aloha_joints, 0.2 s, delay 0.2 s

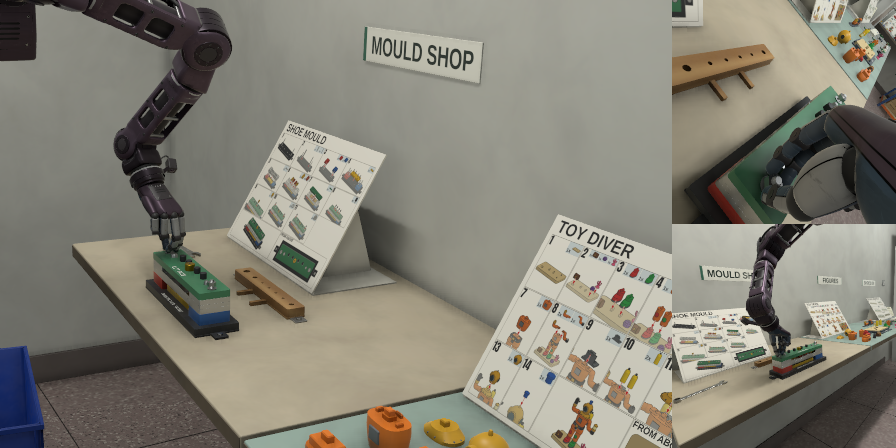R joints 74 11 -144 100 67 -76 -163, 322 -149 88, -1 0 -100, 0 -100 0, 7, tips 13 30 105, 20 50 105, 6 49 105, -8 34 54, -18 33 49. Torso joints 853. Base. Camera -592 -1534 594, 67 69 -27, 72 -69 4
[1.284, 0.193, -2.521, 1.740, 1.172, -1.320, -2.852, 0.08, 0.013, 0.030, 0.105, 0.020, 0.050, 0.105, 0.006, 0.049, 0.105, -0.008, 0.034, 0.054, -0.018, 0.033, 0.049, 0.853, 0.000, 0.000, 0.000]

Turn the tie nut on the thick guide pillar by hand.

[1.241, 0.298, -2.353, 1.561, 1.500, -1.301, -2.690, 0.00, 0.014, 0.043, 0.100, 0.019, 0.044, 0.104, 0.005, 0.043, 0.103, -0.008, 0.034, 0.051, -0.017, 0.033, 0.046, 0.854, 0.000, 0.000, 0.000]
